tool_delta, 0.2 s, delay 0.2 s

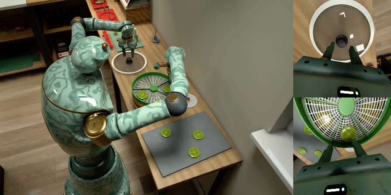R 131 927 903, 0 100 1, -10 -1 99, 61. L -122 1042 1308, 0 100 0, -96 0 29, 46. Base. Camera 1107, 0 75 67, 100 0 0

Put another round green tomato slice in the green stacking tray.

R452416509501500472500 L500500500500500500500 B500500500
